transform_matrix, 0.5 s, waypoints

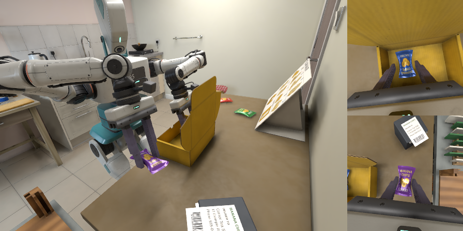R 538 -273 130, 27 -6 -96, -3 -100 5, 48. L 495 28 41, 31 3 -95, 10 -100 0, 69. Camera 849 -502 451, -59 67 -45, 78 63 -7
right matrix: 0.961 -0.025 0.275 0.538 -0.010 -0.998 -0.055 -0.273 0.276 0.050 -0.960 0.130; gripper: 0.048
left matrix: 0.946 0.098 0.309 0.495 0.094 -0.995 0.029 0.028 0.310 0.002 -0.951 0.041; gripper: 0.069

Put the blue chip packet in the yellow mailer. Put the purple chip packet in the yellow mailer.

right matrix: 0.962 -0.013 0.271 0.517 0.002 -0.998 -0.056 -0.226 0.272 0.055 -0.961 0.135
left matrix: 0.944 0.065 0.322 0.493 0.061 -0.998 0.023 0.087 0.323 -0.002 -0.946 0.115; gripper: 0.079
